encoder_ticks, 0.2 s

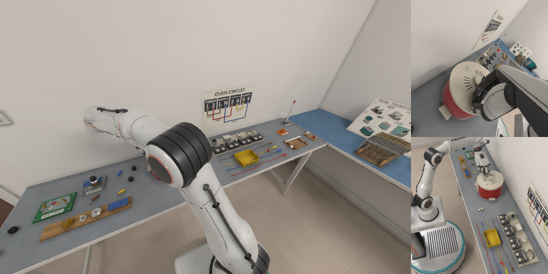R joints -32 24 79 -70 111 79, 608 183 176, 0 0 -100, 18 -98 0, 17, tips 22 46 177, 34 84 178, 8 86 178, -14 58 83, -30 58 75. Torso joints 384. Camera 22 124 682, 73 -30 -61, -38 -92 0
1687,2326,2951,1247,3314,2944,17,22,46,177,34,84,178,8,86,178,-14,58,83,-30,58,75,384

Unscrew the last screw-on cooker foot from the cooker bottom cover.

1687,2326,2952,1247,3313,2944,2,22,58,174,33,78,177,9,81,175,-15,59,80,-30,59,72,384
